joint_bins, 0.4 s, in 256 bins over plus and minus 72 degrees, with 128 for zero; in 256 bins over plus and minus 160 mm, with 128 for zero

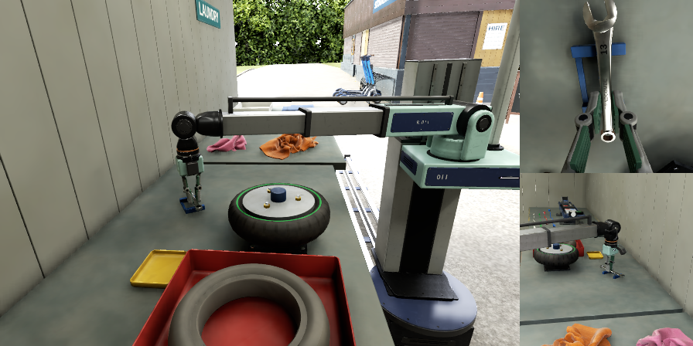R joints 72 93 225 225 0 -93 77, 335 -863 36, 0 0 -100, -52 85 0, 12. Torso joints 528. Base. Camera 1134 -547 429, -93 -13 -36, -12 99 -3

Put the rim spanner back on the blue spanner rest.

128 128 128 128 128 128 128 1 128 128 128 128
